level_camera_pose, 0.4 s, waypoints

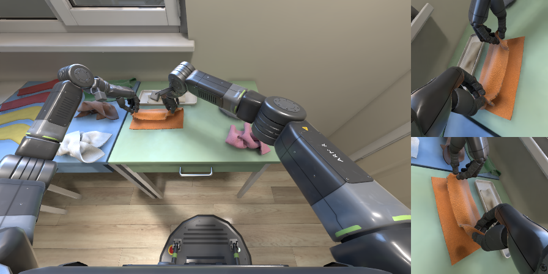R -148 464 473, 3 100 -3, -70 4 71, 2, tips 19 42 123, 21 60 126, 4 59 125, -13 54 121, -28 56 110. L -323 463 469, -3 100 -3, -71 -4 -71, 0, tips 14 -42 122, 21 -57 125, 4 -56 124, -13 -52 122, -28 -55 109. Base. Head 0 48. Camera 1290, 0 82 57, 100 0 0
R463616368503600497430504571002t500500500i500500500m500500500r500500500l500500500 L419616367497600497429496429000t500500500i500500500m500500500r500500500l500500500 B500500500 E500500

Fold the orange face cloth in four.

R463618364511599489430515570000t498512495i500491497m500495498 L419618363489599489430485430000t502490496i500507497m500503499 E501500
